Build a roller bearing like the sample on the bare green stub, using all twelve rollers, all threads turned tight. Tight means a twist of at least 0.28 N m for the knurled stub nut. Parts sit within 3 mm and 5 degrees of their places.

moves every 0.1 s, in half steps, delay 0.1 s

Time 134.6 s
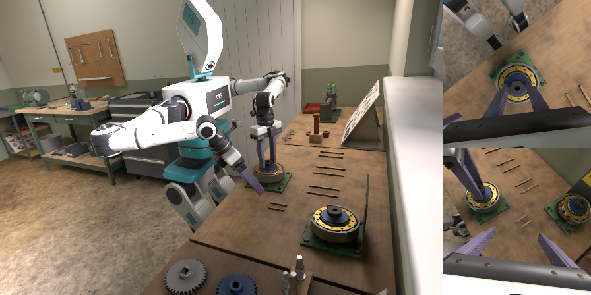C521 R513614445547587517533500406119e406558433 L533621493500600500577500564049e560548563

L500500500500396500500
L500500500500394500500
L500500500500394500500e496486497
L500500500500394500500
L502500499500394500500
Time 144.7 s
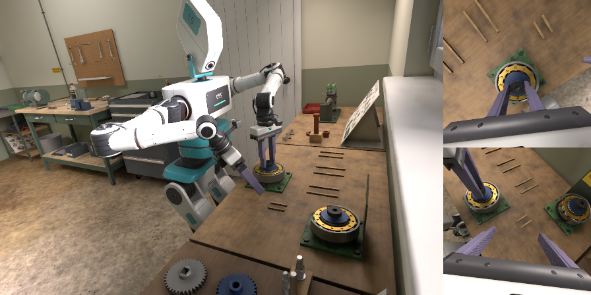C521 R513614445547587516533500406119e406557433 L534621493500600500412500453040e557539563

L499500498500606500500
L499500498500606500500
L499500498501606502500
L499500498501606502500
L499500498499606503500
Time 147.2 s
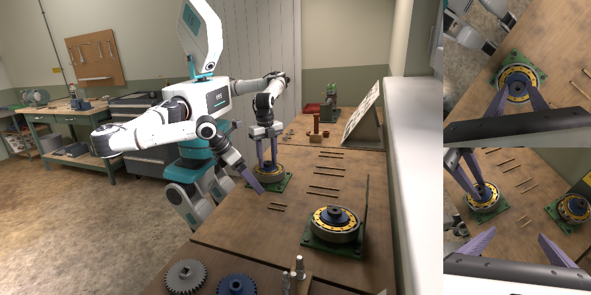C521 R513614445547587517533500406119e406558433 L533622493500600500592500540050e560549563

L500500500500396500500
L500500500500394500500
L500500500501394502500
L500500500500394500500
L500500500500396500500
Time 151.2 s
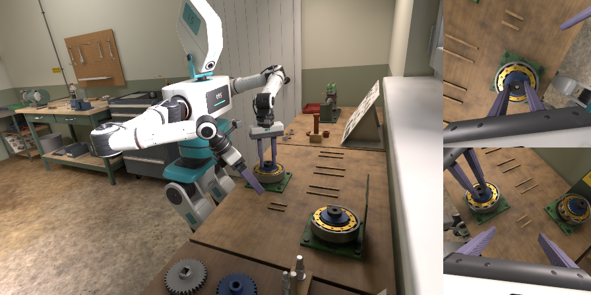C521 R513614446547587516533500406119e406557433 L534622493500600500400500504039e558542563

L499500498500608500500
L499500498500606500500
L499500498500606500500
L499500498500608500500
L497500499501608502500
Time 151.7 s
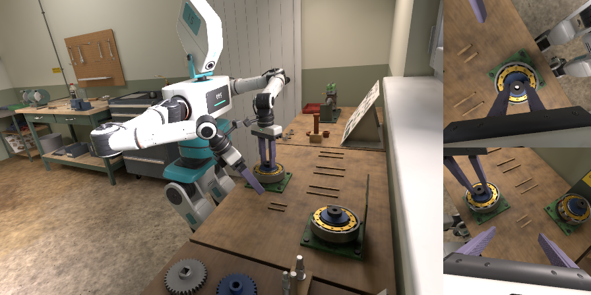C521 R513614445547587516533500406119e406557433 L534622493500600500450500586039e559545563

L497500499501604502500
L497500499501586502500
L498500501501566502500
L498500501500556500500
L498500501500552500500
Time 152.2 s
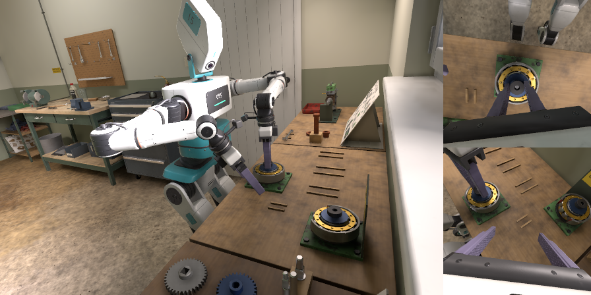C521 R513614445547587517533500406119e406557433 L534622493500600500527500596039e560548563

L498500501500552500500
L498500501500554500500
L498500501500554500500
L498500501501556502500
L500500500500556500500
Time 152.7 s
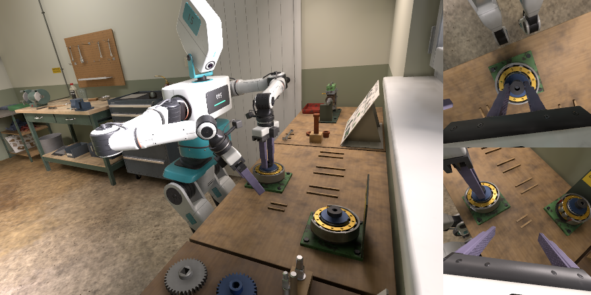C521 R513614445547587517533500406119e406557433 L533622493500600500569500572040e560549563

L499500498500556500500
L499500498500554500500
L500500500500556500500
L500500500498554501500
L500500500500546500500
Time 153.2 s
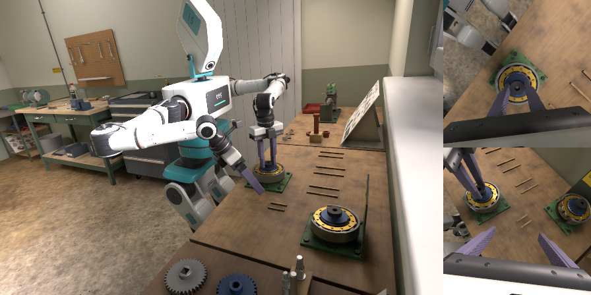C521 R513614445547587517533500406119e406557433 L534622493500600500595500530040e560551563

L499498498500528500500
hold
hold
L499498498500514500500
L500498500500526500500
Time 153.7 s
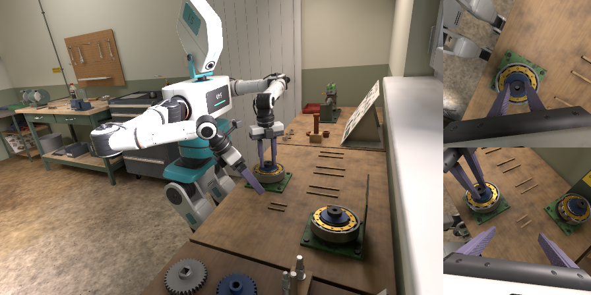C521 R513614445547587516533500406119e406557433 L534622493500600500599500513039e560551563

L500498500498520501500
hold
L500500500500504500500
hold
L500500500500504500517
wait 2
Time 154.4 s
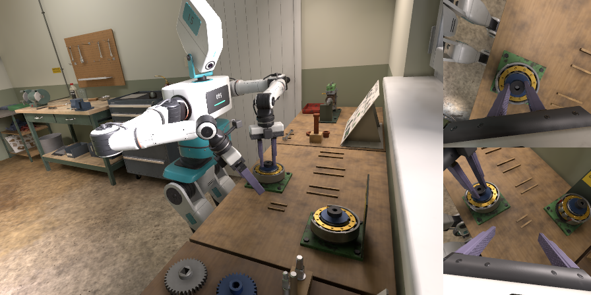C521 R513614445547587516533500406119e406557433 L534622493500600500600500503039e560551563

hold
hold
hold
L500496500e498488501
L500482500e497482499
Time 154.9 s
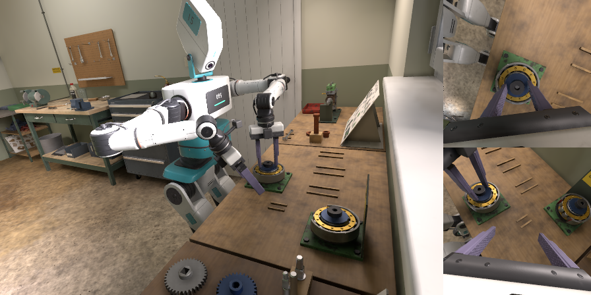C521 R513614445547587516533500406119e406557433 L534622493500600500600500502056e560551563

L499464503
L501444511500496500500
L504432525500490500500
L509434552500478500500
L512446575500470500500
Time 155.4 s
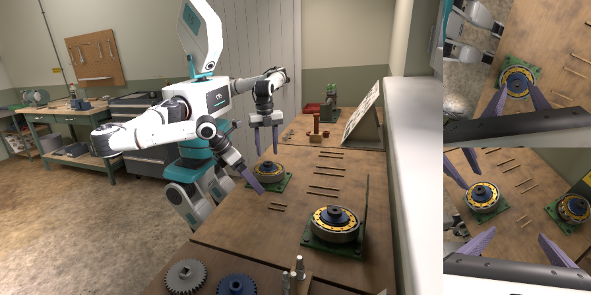C521 R513614445547587517533500406119e406558433 L534609497500600500600500507056e561544566

L512456584501466502500
L512464579503468501500
L510474562503474501500
L506482542503482501500
L504492521
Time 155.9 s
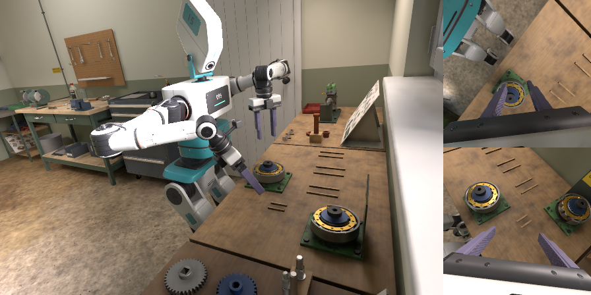C521 R513614446547587517533500406119e406558433 L537598516500600499594500534056e568538584

L501498506
hold
L500500500500500500500
hold
hold
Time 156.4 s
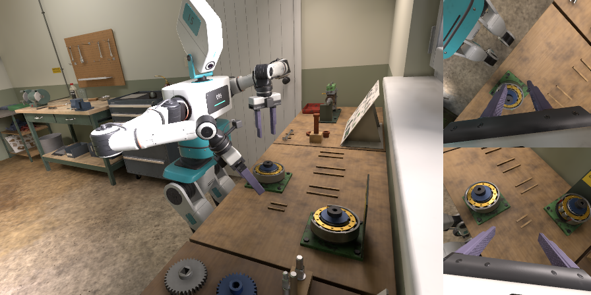C521 R513614445547587516533500406119e406558433 L537598518500600500593500536056e569537586

hold
hold
hold
hold
hold
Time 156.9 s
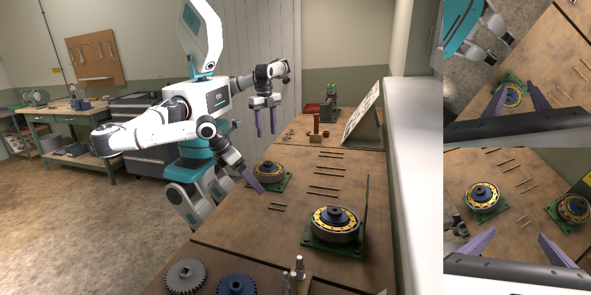C521 R513614445547587516533500406119e406558433 L537598518500600500593500536056e569537586

done
